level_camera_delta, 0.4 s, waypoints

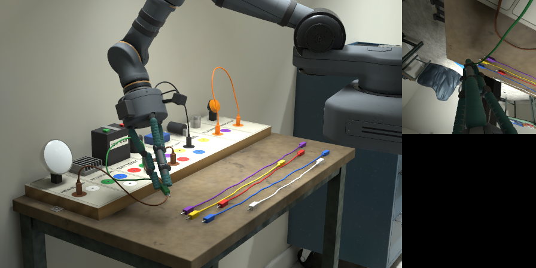R -76 495 1270, 29 83 -48, -37 56 74, 14. Base. Camera 585, 0 29 96, 100 -1 0

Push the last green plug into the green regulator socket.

R476453532549511514486 B500500500
